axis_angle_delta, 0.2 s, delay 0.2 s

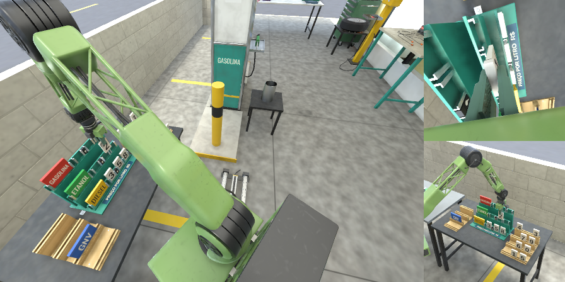R 881 73 219, 1 0 -100, -88 -48 -1, 12. Base. Camera -9 136 966, 44 -50 -75, -75 -66 0

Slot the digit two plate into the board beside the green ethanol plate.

position: -2.5 8.9 0.8; rotation: 0.65 0.76 -0.01 0.2; gripper: 0.7
base: 0.0 0.0 0.0
